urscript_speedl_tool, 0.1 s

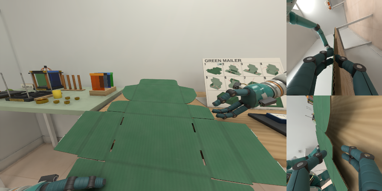R 275 140 325, -88 46 11, 47 83 31, 36, tips 0 -27 145, 12 26 147, -12 27 147. L -94 245 136, 99 -9 10, 5 92 39, 0, tips 0 7 144, 12 -8 146, -12 -8 146. Base. Head 7 16. Camera 986, 0 27 96, 100 0 0

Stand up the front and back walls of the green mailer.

speedl(in_tool([0.000, 0.000, 0.000, 0.00, 0.00, 0.00]), a=5) # right
rq_move(181) # right
set_thumb([0.000, 0.000, 0.000]) # right
set_index([0.000, 0.000, 0.000]) # right
set_middle([0.000, 0.000, 0.000]) # right
speedl(in_tool([0.004, 0.004, -0.001, 0.02, 0.00, 0.07]), a=5) # left
rq_move(255) # left
set_thumb([0.000, 0.000, 0.000]) # left
set_index([0.000, 0.000, 0.000]) # left
set_middle([0.000, 0.000, 0.000]) # left
set_base([0.000, 0.000, 0.00])
set_head([0.00, 0.00])
